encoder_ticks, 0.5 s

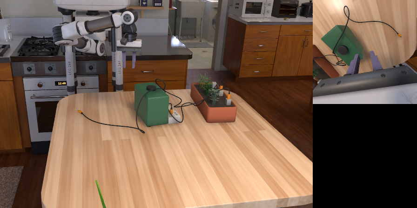R joints 33 110 -71 93 -67 107 -103, 698 150 274, -1 0 -100, -17 -99 1, 31. Torso joints 677. Base. Camera 2193 -27 737, -90 19 -40, 19 98 4
2418,3302,1239,3109,1282,3265,880,31,677,0,0,2048

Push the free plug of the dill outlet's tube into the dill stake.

2549,3284,1155,3109,1396,3312,584,31,676,0,0,2048
